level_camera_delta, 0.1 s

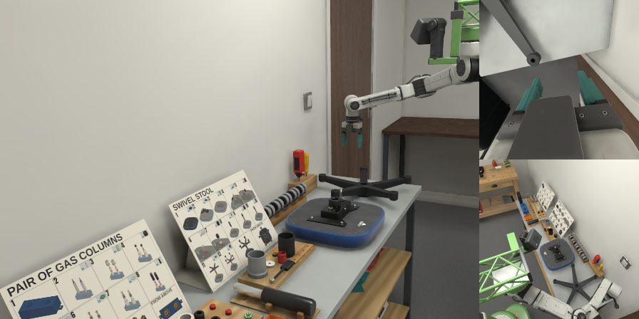R 560 542 2227, 0 100 1, -82 -1 58, 72. Base. Camera 729, -2 25 97, 100 6 0

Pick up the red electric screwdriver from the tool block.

R484497493502509501500 B500500500
